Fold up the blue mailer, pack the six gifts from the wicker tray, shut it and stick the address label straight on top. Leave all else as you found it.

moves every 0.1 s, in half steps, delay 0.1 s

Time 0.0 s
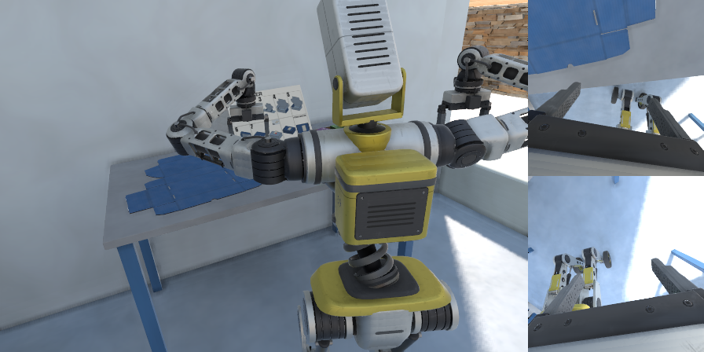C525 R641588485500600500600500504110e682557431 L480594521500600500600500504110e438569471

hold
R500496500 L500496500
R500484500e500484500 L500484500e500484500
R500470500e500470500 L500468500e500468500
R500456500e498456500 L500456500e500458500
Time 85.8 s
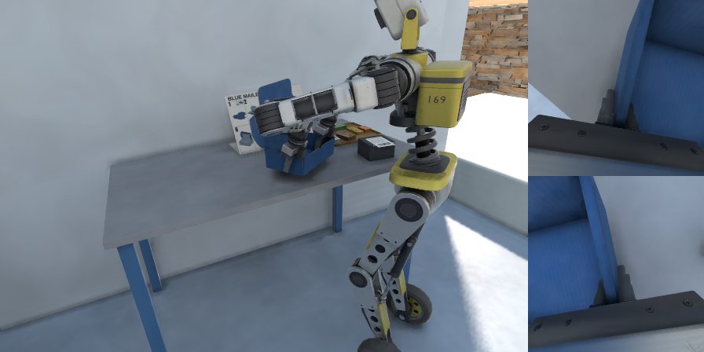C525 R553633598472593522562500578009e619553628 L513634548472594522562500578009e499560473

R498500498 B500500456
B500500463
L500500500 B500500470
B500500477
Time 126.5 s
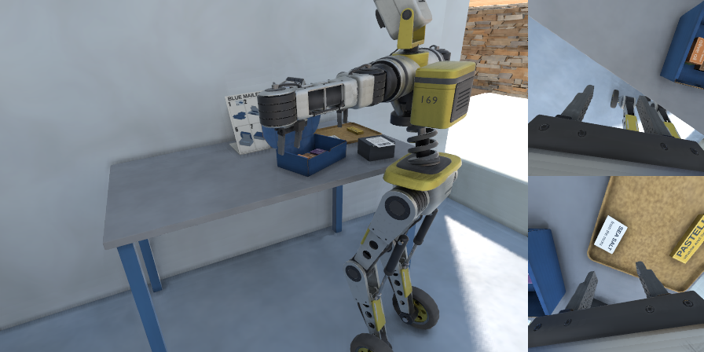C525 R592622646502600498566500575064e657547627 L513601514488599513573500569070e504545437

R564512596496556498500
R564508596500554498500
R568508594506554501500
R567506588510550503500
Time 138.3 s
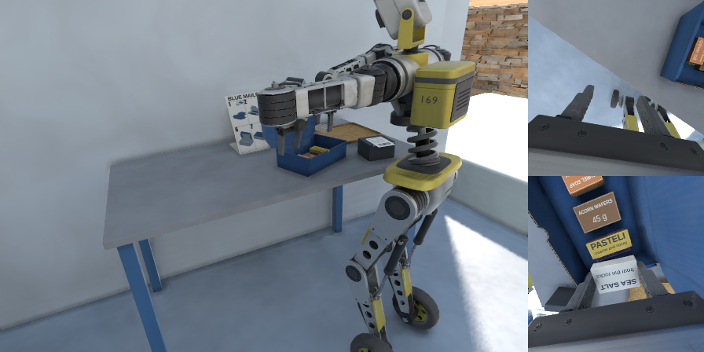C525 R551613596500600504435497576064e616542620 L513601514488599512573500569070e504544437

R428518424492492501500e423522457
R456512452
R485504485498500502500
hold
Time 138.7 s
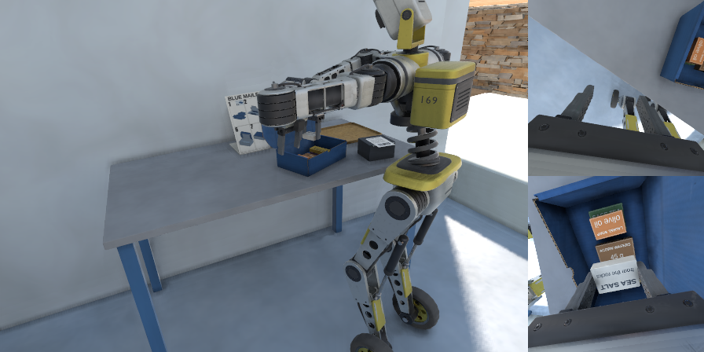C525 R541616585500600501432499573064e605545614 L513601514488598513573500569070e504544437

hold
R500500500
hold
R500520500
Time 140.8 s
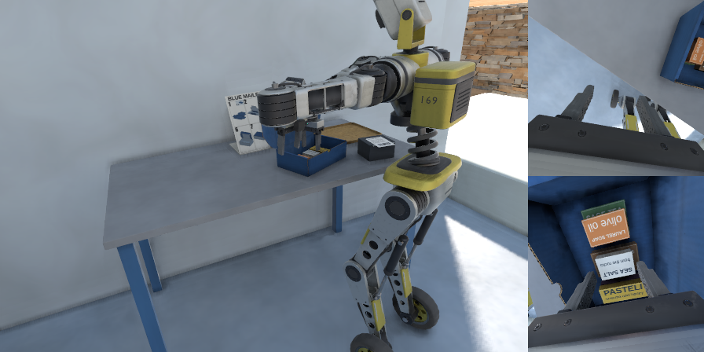C525 R542621586500600500432500574043e605550614 L513601514488598513573500569070e504544437

R533444511496520498500e530464523
R557472515494532495500
R584484525492548495500
R604484531494560495500
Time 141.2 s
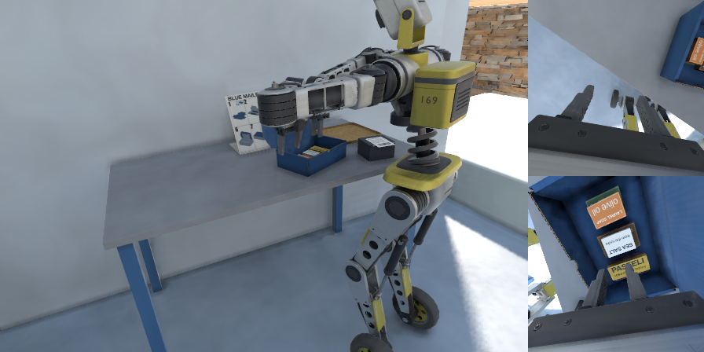C525 R553614589502600496451504587030e616544620 L513601514488599513573500569070e504544437

R612482532496566496500
R612482530496570496500e618482530
R612482532495570494500e625484521
R612480532493568493500e630490509
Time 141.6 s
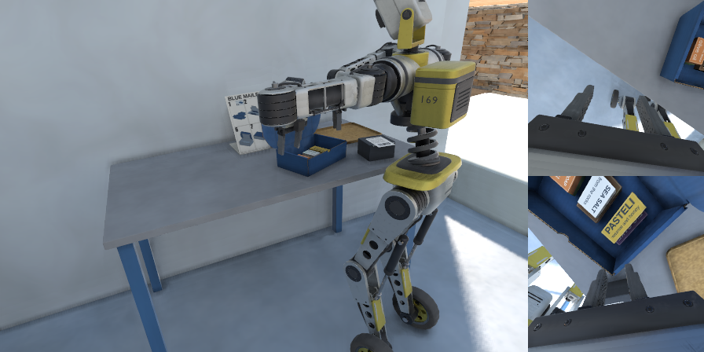C525 R577610596502600492500508600030e642541627 L513601514488599513573500569070e504544437

R612478532491568491500e631494495
R610476534493566491500e630494483
R601474535506566501500
R589474534523564508470
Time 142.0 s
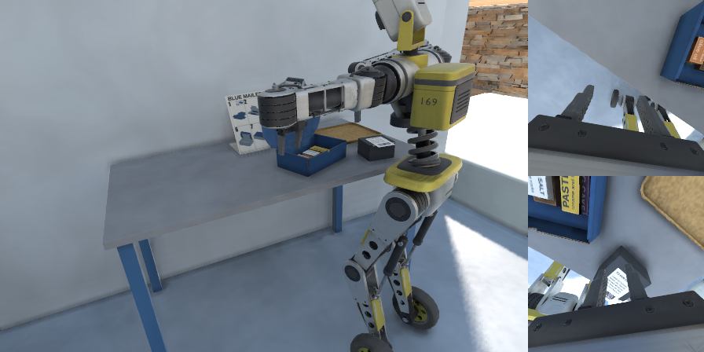C525 R600605603499599489548510587030e671540624 L513601514488599513573500569070e504545437

R570480526531554515500
R544484520533542517500
R521492512521524512500
R506498505
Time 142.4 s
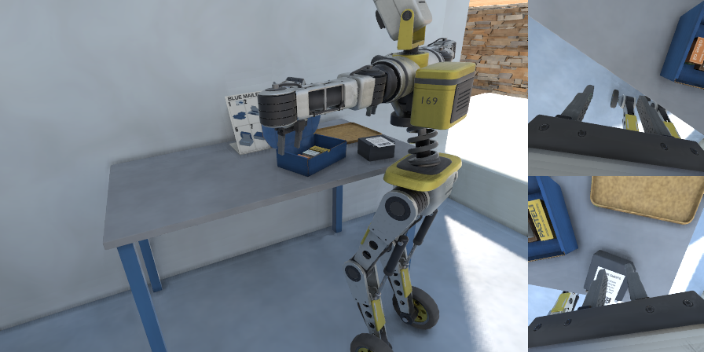C525 R611601607488599512572500569022e688543616 L514601514488599513573500569070e504545437

hold
hold
hold
hold
R465488533507484513500 L470488542516514505486
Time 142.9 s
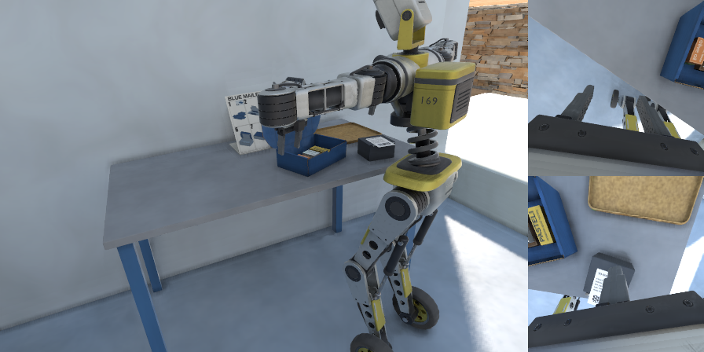C525 R611601607488599512572500569000e688543616 L513601514488599513573500569070e504545437

R428476566512470527500 L441476583529530509472
R417472573511466533500 L436472595533538509500
R420470565511464535500 L446470592535538511486
R422468562513464535500 L448468590535536511500
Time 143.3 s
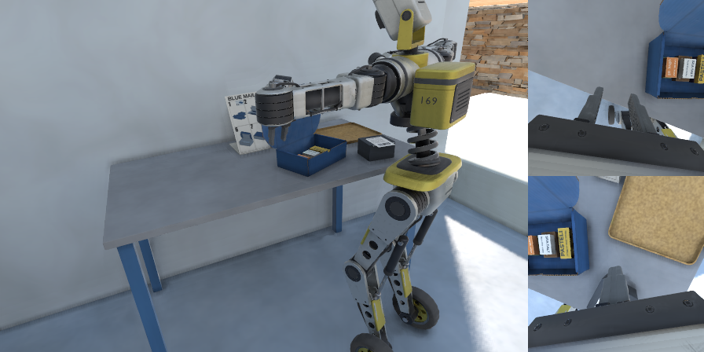C525 R595596621463592514553508585000e687543616 L501596532488592538587492548028e502544440

R420468565513464535500e487494507 L444468591535536511486
R418468567513464535500 L442468593535538511500
R420466567515464535500 L442468591537538511486
R422468565513464535500 L444468591537536511500
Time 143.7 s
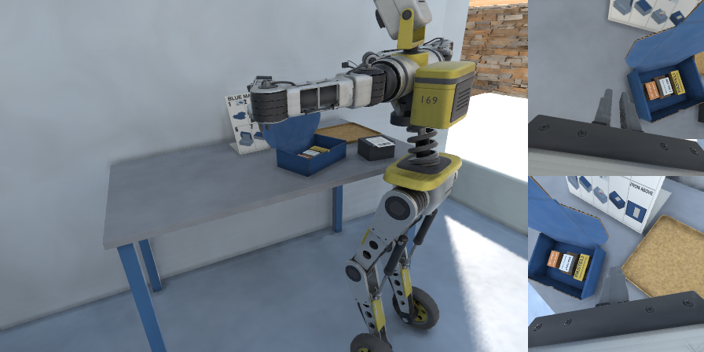C525 R578589635439578509526509596000e683542619 L490589552496578562598490520000e499545446

R426468562511466533500 L447470584533534511500
R452480540508480521500 L465480553522522506500e487502531
R483492515 L486492519
hold
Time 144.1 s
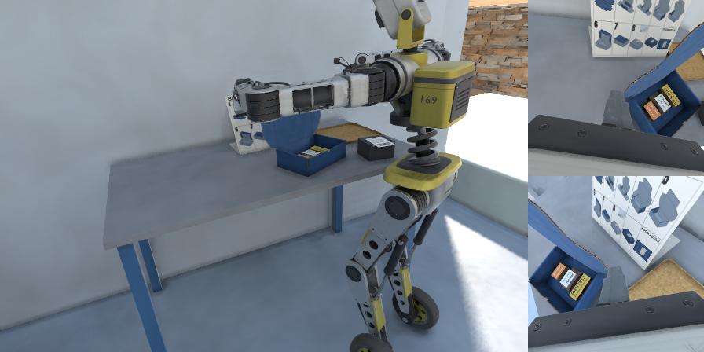C525 R568585644427568502509506599000e677543622 L482585564504567574600493502000e496545453

R502500500500500502500
hold
hold
R474522500 L502524524
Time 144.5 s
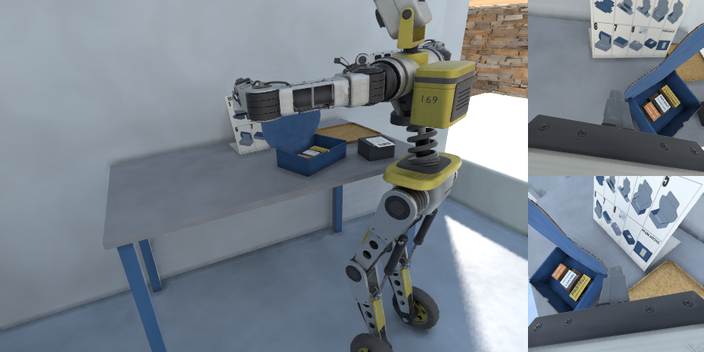C525 R567585644426567502509506599000e677543621 L482585564503567574600493502000e496545453

R446546499 L502546548
R434558502 L501558560
R442550499500498500500e440508519 L503552552500498502500
R472528479 L522528524
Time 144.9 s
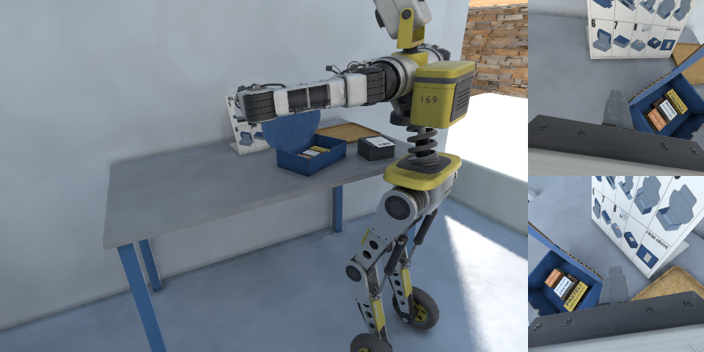C525 R556595644426567501508507599000e665545625 L483596575503567574600493502000e494549464

R501506460 L541504495e501490494
R520494452502498502500 L548492478502504502500
R524494450502492502500 L548494476504510502500
R516494451501478506500 L548496482508522501500
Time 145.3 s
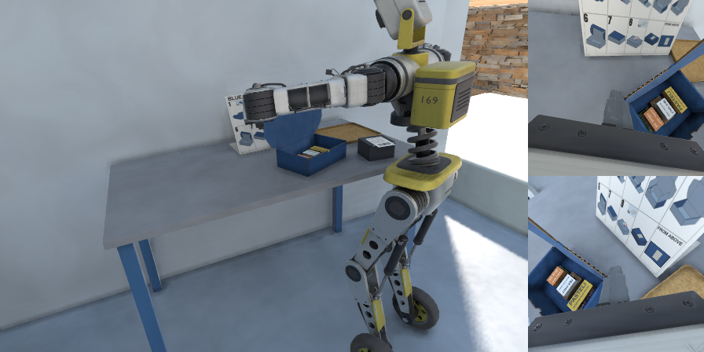C525 R559596635426567501506505600000e669545624 L491596571503567574600495500000e495548459

R508496455503466508530 L547496490508534501530
R493500465501454506500 L538498505506546501500
R476502474498444504540 L528500523504556498540
R460500472498438504523 L527502538504562498520
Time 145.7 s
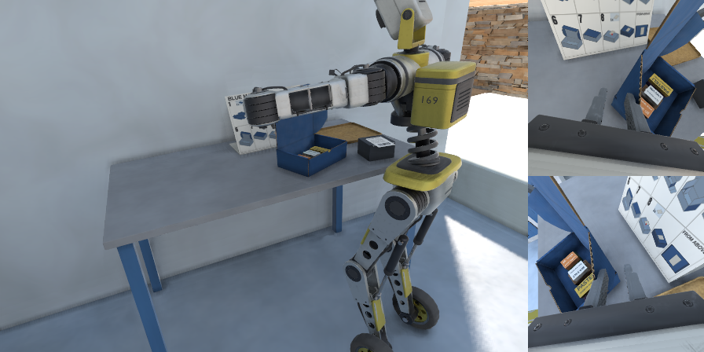C525 R558596628427564478475504597040e668549625 L498595572526564572595496469045e494551461

R454500470499436506520 L532502545506564499514
R461500462501442506500 L539500536508558501500
R474500458505452508500e439510505 L542500522508548505500e499514558
R486500457507462509500 L543502510507538507500e501506536
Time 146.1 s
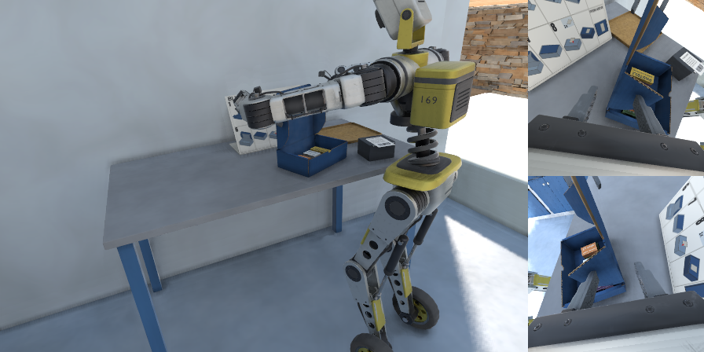C525 R550596620440562449435500576060e653553627 L506596579554562557572500431059e493556476

R494502459511470511488 L544502504511532509489e500502524
R507506460519482518500 L541506492518520520500e502506480
R523514462528492527500 L538512477528506529500e503508442
R531518463535498533500 L535518467535500533500e507508420
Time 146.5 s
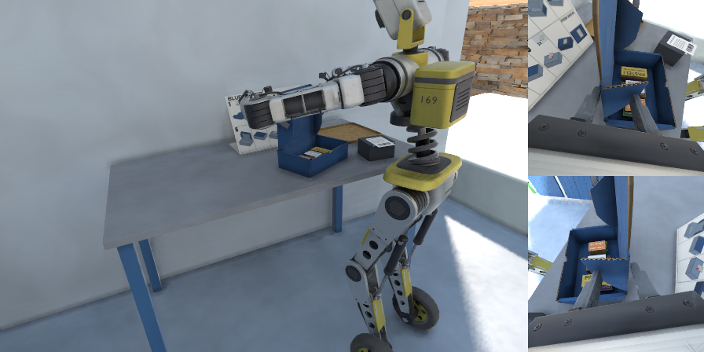C525 R552597613439562450427482566048e656554626 L513597577553562558562518424049e494557473

R531524465537500535500 L533524465537500533500e511508423
R529528468537500535500 L531530469537500533500e514508431
R529532470535500535500 L529534470535500533503e515508439
R525534472533500533500 L527536472535502533500e516512449
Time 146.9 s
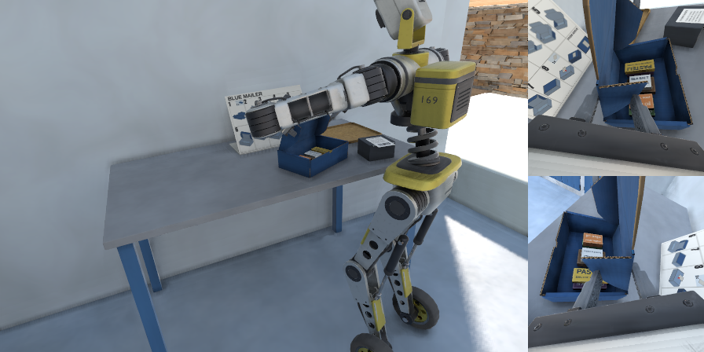C525 R559603606423555467437446556048e671556623 L520603569537555575553553434049e496559458

R522536476533500533500 L522538476533502533500e516514459
R518536479529500531500 L518534481532500529495e513512471
R516534483526500524500 L515532485528500525500
R509520491517500516500 L511522491517500516500
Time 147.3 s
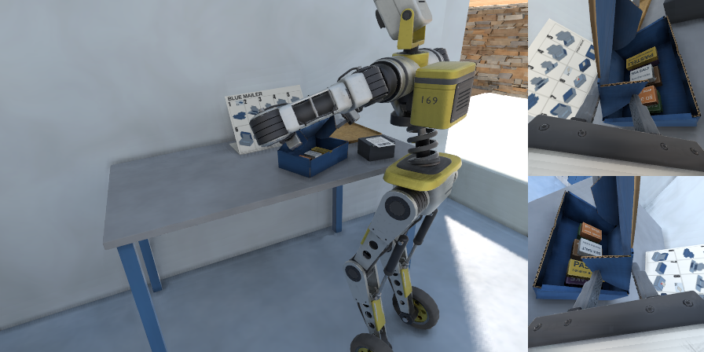C525 R563610602412543478452422541048e678560619 L524610565527543586538578450047e499562450

R502508496
hold
hold
R493492487494500495497 L508492499494500495500
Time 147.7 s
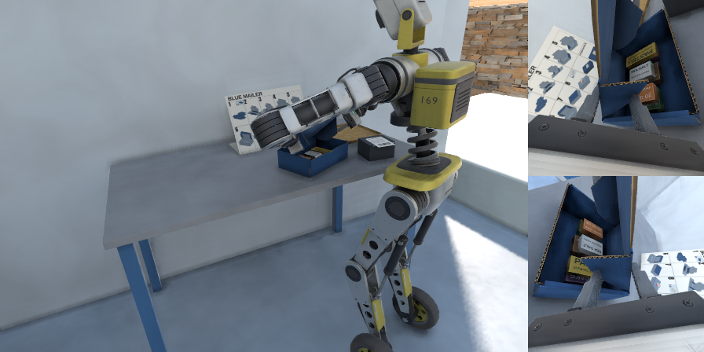C525 R564611601411541479454420539047e679562619 L525611564526541587536580452047e499562450

R488484477493500491489 L514486499491500491493
R484484479495500494500 L513484507
R479488486498500498488 L511488517498500498489
R479488492 L510488523
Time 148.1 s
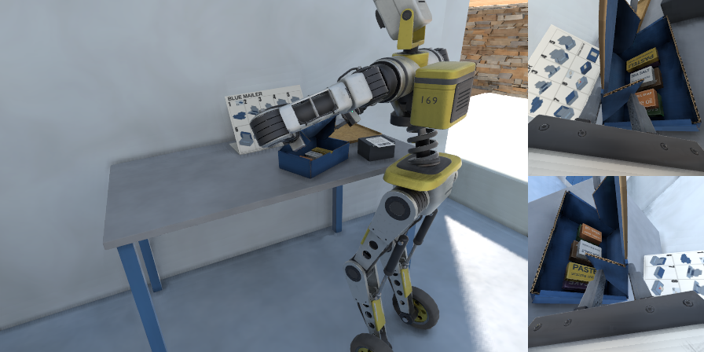C525 R561608598413544478451423541026e676560621 L527608566527543586539577449029e499562451

R480488494498500500487 L506488521500498500486
R484492495 L503490512
R490496497500500500494 L501494508500500498492
hold
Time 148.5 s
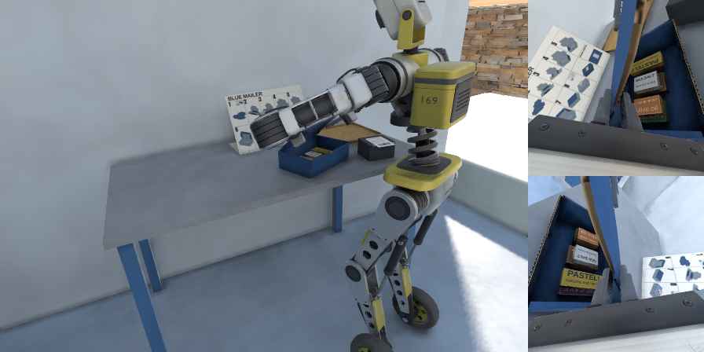C525 R558606597413544478451424542008e674561621 L528606568526544586539577449008e499563453

R498500500500500500504
R504504500
R512508501500500500523 L502500502500500500497
R523512508 L502502502500500500506
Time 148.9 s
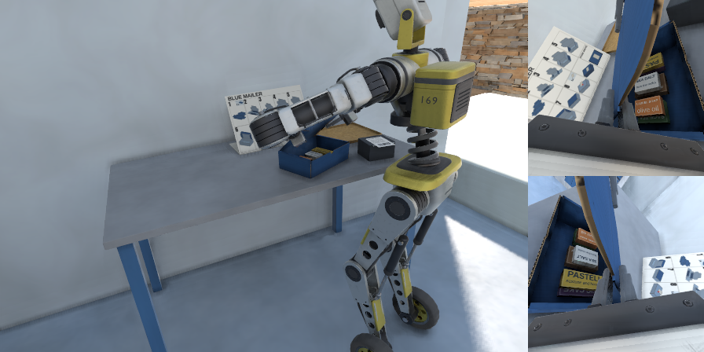C525 R559607597413544478451424542036e675561621 L528606569527543586540576449008e499563453

R533510515500500500515
R542496520
R553480517
R557472513500500500510
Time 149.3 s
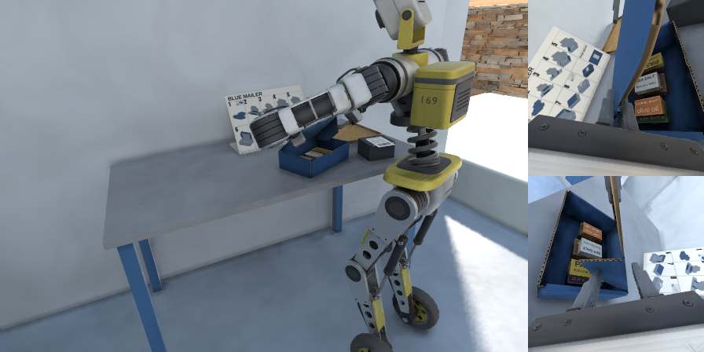C525 R570606601413544478451424542061e683556618 L528606569527543586540577449008e499563453

R547466510496504496500
R530460505489512489500
R520456502485518485500
R518458504485520485500
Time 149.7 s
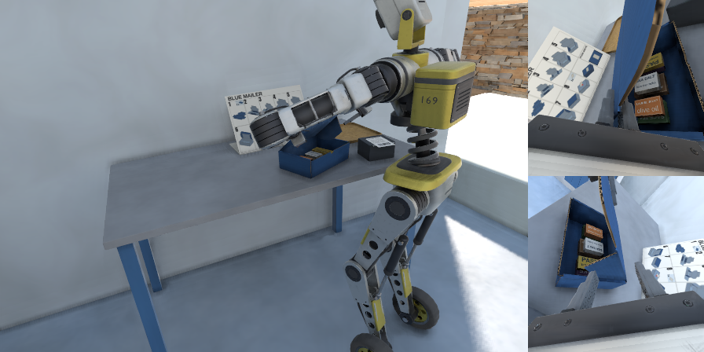C525 R576598602414549482450430551061e692550613 L528606569527543586540577449008e499563453

R503458506482524480500
R487456507478530478500
R477456508476532476500
R478450504472536471500
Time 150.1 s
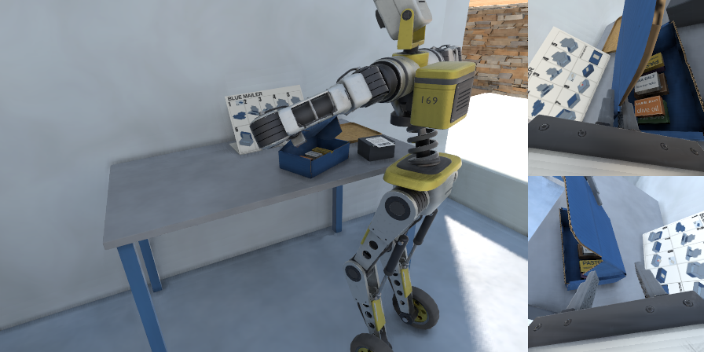C525 R575589603420560491452447570061e690548615 L528606569527543586540576449008e499563453

R479436488467546465500
R477428468466550457505
R470434447472544447500
R459452436489528445500e318428538
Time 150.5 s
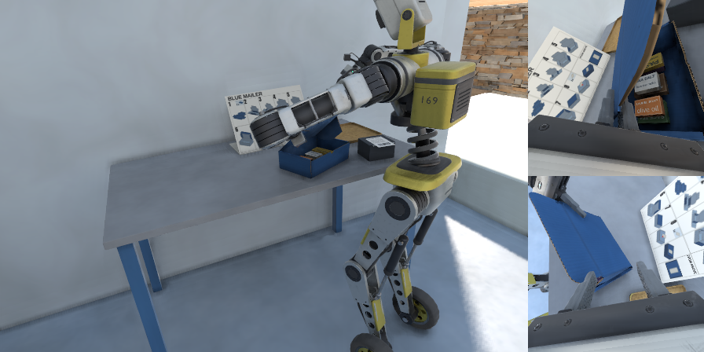C525 R568573595445583499469481593066e668542625 L528606569527543586540576449008e499563453

R443484435512500449500
R431510438528476452508
R425526439536460457500
R430536446535458465500
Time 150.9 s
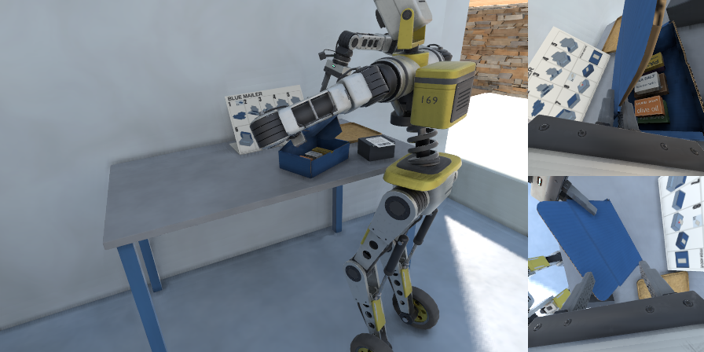C525 R553575582475596512445476580074e627529623 L528606569527543586540576449008e499563454

R447548461526468476500
R472556471515480485500
R502558474506490495500e471516487
R518556475502496500505e492518499
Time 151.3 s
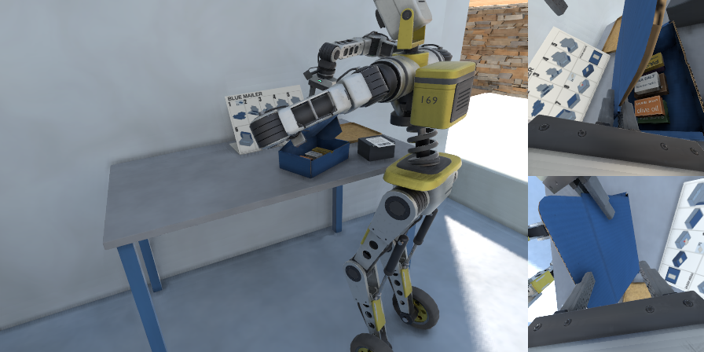C525 R549585576483597519434474570074e610530616 L528606569527543586540576449008e499563454

R515552485e496524502
R507552493e494528501
R504552498e496524502
R502550500500500500505 L502490500502500498500
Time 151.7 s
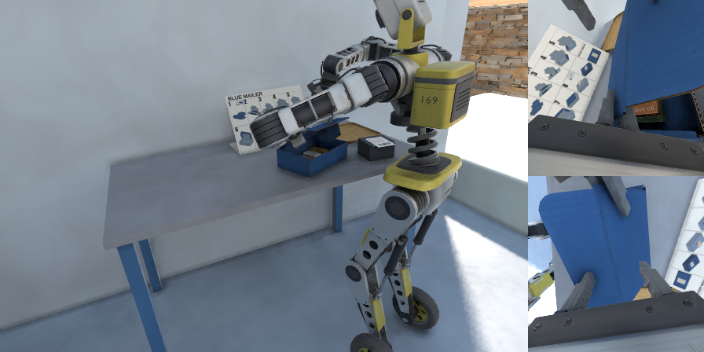C525 R551595574482597519433474570078e609535616 L528607569526544586539577448008e499563454

R497544506500500500497 L502492500
R493538511
R486532517
R482528523
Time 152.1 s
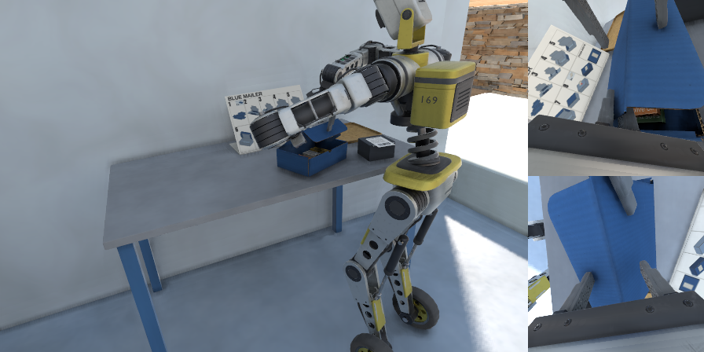C525 R549602576483597518433475570075e609539616 L528607569526544586538577448008e499563454

R480522522
R484518519
R495514508
R504512500502502502476
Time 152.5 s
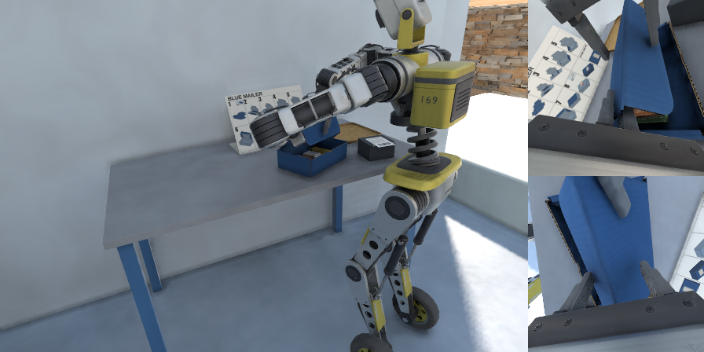C525 R547606578483597518433475570076e609541616 L528606569526544586539577449008e499563454

R504506498
hold
hold
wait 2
R505516494502500502500 L507512493509502511500
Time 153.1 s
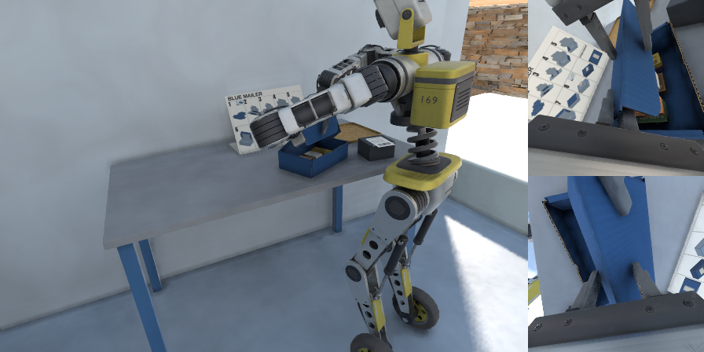C525 R547606578482596519434474570053e609541616 L528606569527544586539576449008e499563453

R509532489505500506503 L513522487520502520500
R511538489505500506500 L515528485524500522500
R509538491505500506500 L515528485524500522500
R509536491505500506500 L515528485522500520500
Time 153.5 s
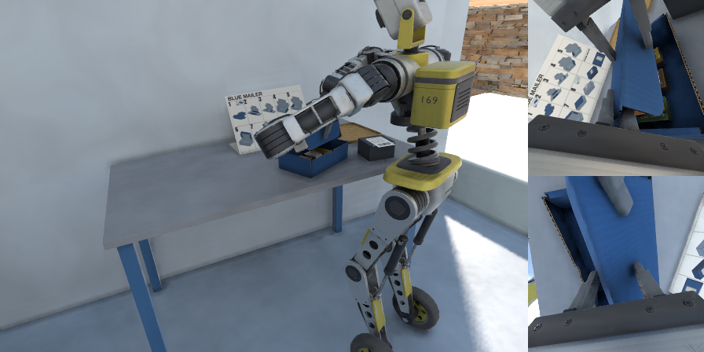C525 R549612576479595523434469569057e608545616 L530611567521534591528587461008e506575447

R509530491505500506500 L513526487519502518500
R506520495 L509516493511502511500
R502508498500500500504 L504506496
hold
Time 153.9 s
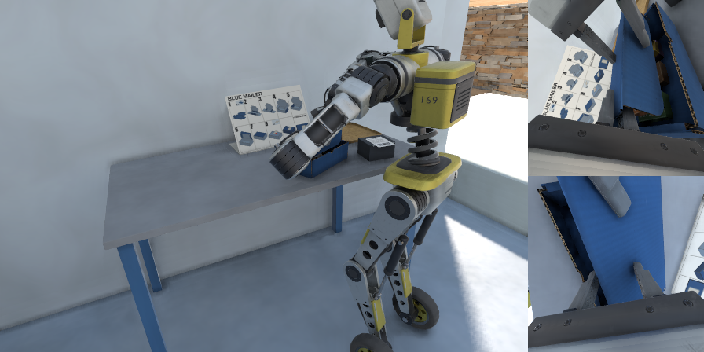C525 R550617574475593526435464567061e607547615 L532615565518526595518594471008e511581444

R500502502500502500497 L502500498500500500500
R500502502500502500500
hold
hold
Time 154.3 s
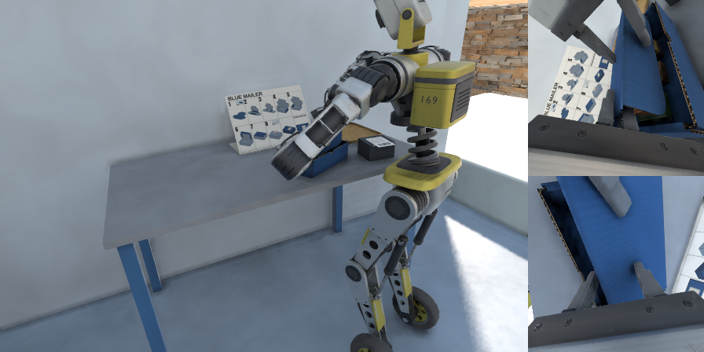C525 R550617574475593527436464567059e607547615 L532615565518526595518594471008e511582444

hold
R504502496494500495500
R509502493491500491511 L500500500500500500515
R511502489489500489500 L500502498
R509500491489502491513e504498502 L500506498500500500494
